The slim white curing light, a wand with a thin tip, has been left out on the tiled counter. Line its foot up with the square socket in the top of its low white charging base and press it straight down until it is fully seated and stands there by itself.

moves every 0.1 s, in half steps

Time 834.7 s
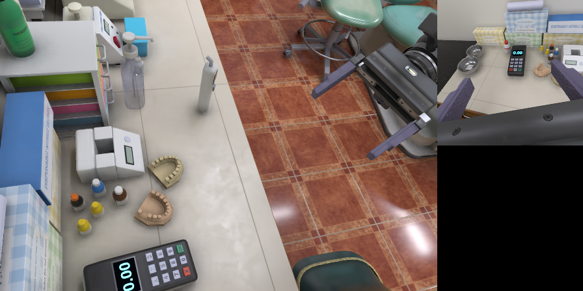C556 R561587318423537449443495582110e625491330

hold
R497502505500502500500
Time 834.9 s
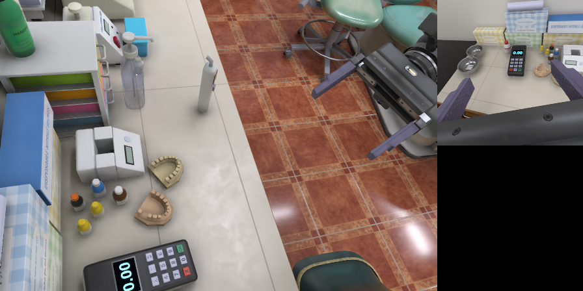C556 R561587318423537449443495582110e625491330

R492506514501506498500
R483516527503510495500
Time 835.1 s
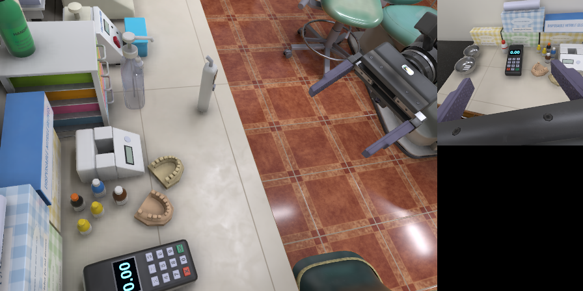C556 R560589320422539451446495584110e625492330

R473524544502518492500
R462532561504524490500
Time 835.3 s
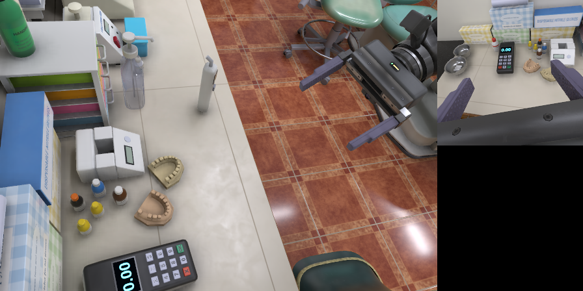C556 R556592326419542458452496588110e623493331

R457542574506530487500
R453546581504534486500
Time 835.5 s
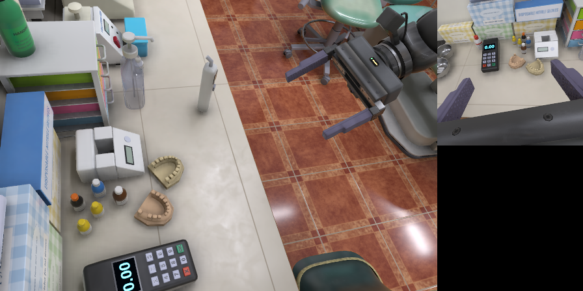C556 R553595332418545466460496591110e620495333

R454544582502534485500
R457544582502534485500
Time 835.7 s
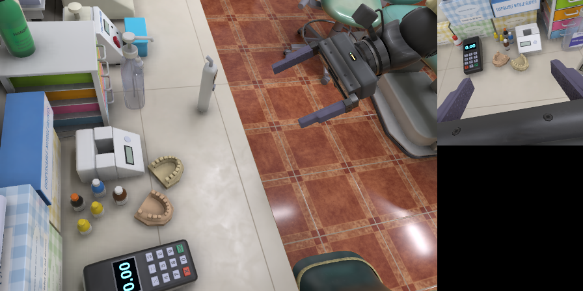C556 R546602344417552479474498597110e617498335

R459544583502534485500
R461544582502534485500e461528502
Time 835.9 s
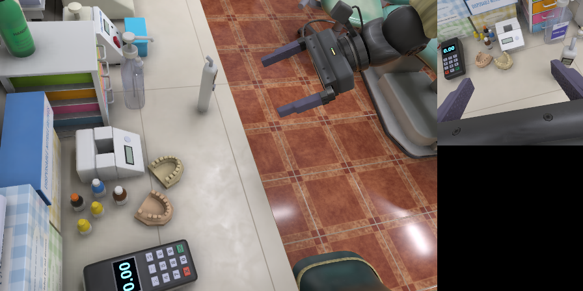C556 R543606350418555487483498599110e614501336

R463544580500534484500
R464544579498534485500
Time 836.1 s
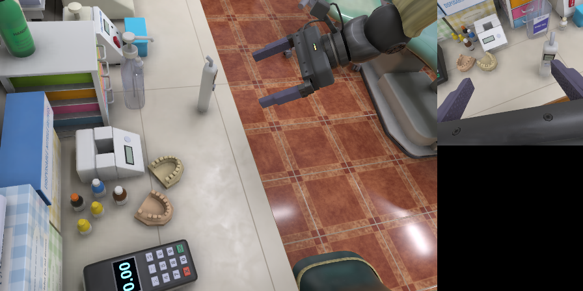C556 R538612361421561500499499600110e609504336

R465544580499534486500
R471540571498532487500
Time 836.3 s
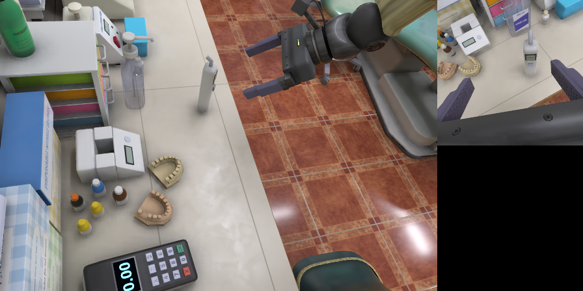C556 R534617370425565509511500599110e605508338

R474532557497528489500
R481522542498520492500
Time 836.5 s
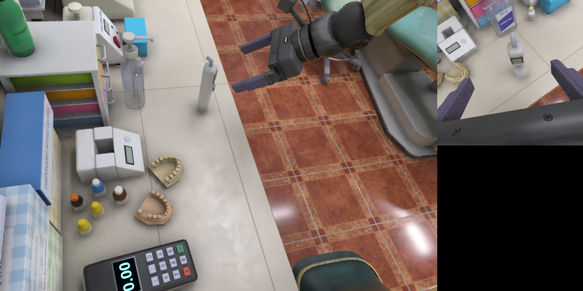C556 R531620376428568515521500598110e603512338

R489514526499512494500
R494508513499506497500
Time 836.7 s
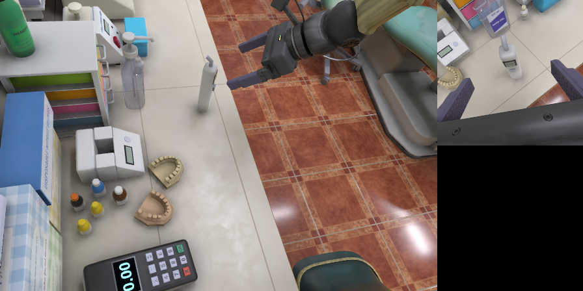C556 R530621378430570517524501597110e601513339

hold
hold
hold
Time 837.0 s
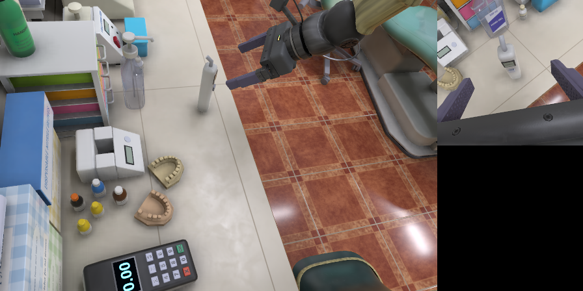C556 R530622378430570517525500597110e601514339

hold
R490504501500502500500
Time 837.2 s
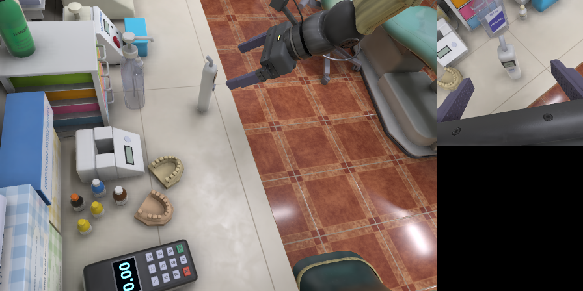C556 R530622378430570518525500597110e601514339

R479512504
R466524505500504500500
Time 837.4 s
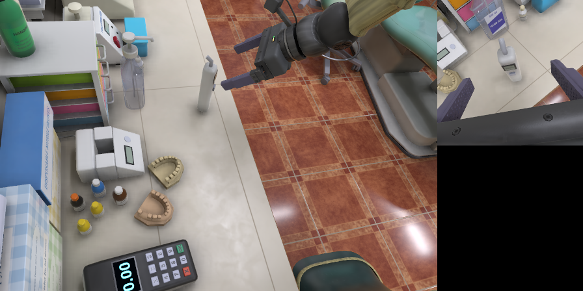C556 R527624379431570518526500597110e599516339

R455532508500506500500
R453538508
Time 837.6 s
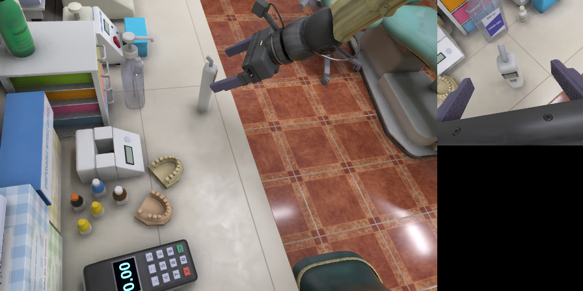C556 R522628380431570520528500596110e596520339

R454538510502502501500
R463534510
